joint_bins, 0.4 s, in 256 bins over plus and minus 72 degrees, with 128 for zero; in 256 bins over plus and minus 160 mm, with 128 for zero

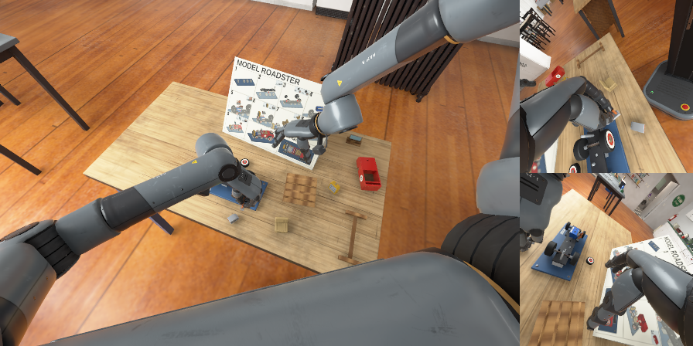R joints 112 57 -148 101 -131 -5 -114, 521 -209 176, -1 -1 -100, 77 64 -1, 96, tips 17 -13 122, 29 106 123, 6 107 125, -18 107 121. L joints 40 31 -64 104 67 -72 -43, 413 -30 109, 6 19 -98, 40 90 19, 0, tips 17 -41 123, 24 -55 125, 6 -54 124, -14 -43 56. Torso joints 795. Base. Head -13 58. Camera 118 -15 735, 52 -12 -85, -22 -98 0

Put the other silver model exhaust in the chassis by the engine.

128 128 128 128 128 128 128 255 128 128 128 128 128 128 128 128 128 128 128 128 137 126 128 117 143 119 94 0 128 128 128 128 128 128 128 128 128 128 128 128 128 128 128 128 128 128
